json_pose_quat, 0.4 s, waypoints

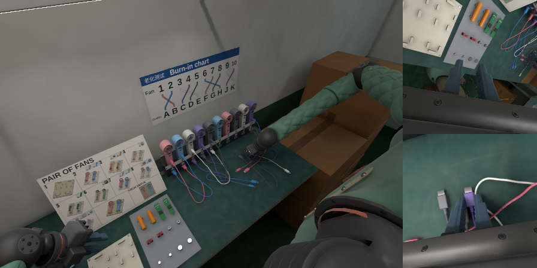R 620 -244 20, 48 0 -88, -1 -100 0, 15. L 486 514 255, 14 -48 -87, 24 -83 50, 24. Base. Camera 122 372 842, 64 -40 -66, -57 -82 -5
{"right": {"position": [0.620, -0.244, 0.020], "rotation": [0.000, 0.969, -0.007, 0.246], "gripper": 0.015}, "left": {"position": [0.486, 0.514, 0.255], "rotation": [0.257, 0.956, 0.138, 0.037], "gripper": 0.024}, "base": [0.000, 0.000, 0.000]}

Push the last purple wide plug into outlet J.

{"right": {"position": [0.621, -0.247, 0.040], "rotation": [0.002, 0.970, -0.006, 0.242], "gripper": 0.000}}
